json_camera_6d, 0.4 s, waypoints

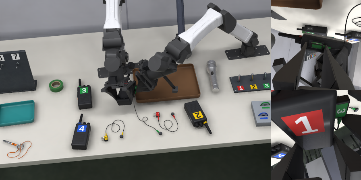R -44 34 1807, 15 96 25, 94 -6 -35, 58. L 18 -10 1830, -78 29 56, -21 71 -67, 34. Camera 1406, -5 -70 -72
{"right": {"position": [-0.044, 0.034, 1.807], "rotation": [0.317, -0.281, 0.906, 0.937, -0.056, -0.345], "gripper": 0.058}, "left": {"position": [0.018, -0.010, 1.830], "rotation": [0.590, 0.641, 0.491, -0.212, 0.710, -0.671], "gripper": 0.034}}

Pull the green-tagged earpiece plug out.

{"right": {"position": [-0.045, 0.033, 1.808], "rotation": [0.316, -0.282, 0.906, 0.938, -0.052, -0.343], "gripper": 0.047}, "left": {"position": [0.017, -0.009, 1.830], "rotation": [0.590, 0.642, 0.490, -0.212, 0.709, -0.673], "gripper": 0.012}}
